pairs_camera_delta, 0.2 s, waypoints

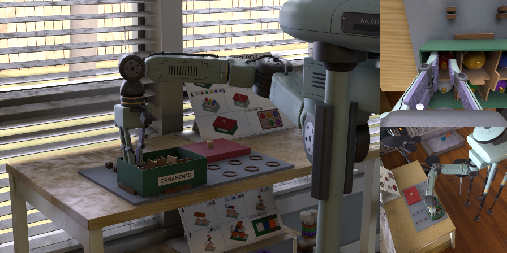R -146 87 1664, 0 97 24, 83 -14 54, 17. Base. Camera 558, 0 -97 -24

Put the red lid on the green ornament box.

position x=+6 y=-28 z=+1 rotation rx=+0.5 ry=-0.1 rz=+0.3 grip=+23
